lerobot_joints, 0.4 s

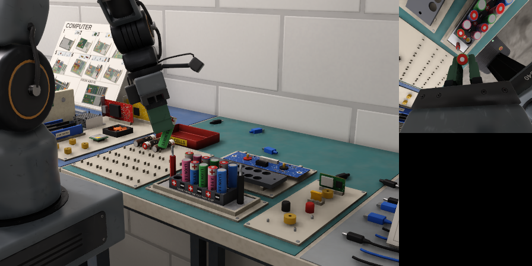R joints -13 17 126 -28 39 77, 425 25 938, 9 -28 -96, -68 -72 15, 16. Torso joints 515. Base. Camera -319 -603 1213, 78 56 -29, 58 -81 -1
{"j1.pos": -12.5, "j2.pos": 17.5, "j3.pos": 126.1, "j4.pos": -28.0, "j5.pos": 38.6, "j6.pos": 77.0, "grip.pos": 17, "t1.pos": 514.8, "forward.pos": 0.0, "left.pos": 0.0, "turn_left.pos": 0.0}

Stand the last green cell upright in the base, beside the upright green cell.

{"j1.pos": -17.5, "j2.pos": 19.1, "j3.pos": 135.3, "j4.pos": -68.8, "j5.pos": 36.1, "j6.pos": 132.0, "grip.pos": 0, "t1.pos": 514.7, "forward.pos": 0.1, "left.pos": 0.0, "turn_left.pos": 0.0}
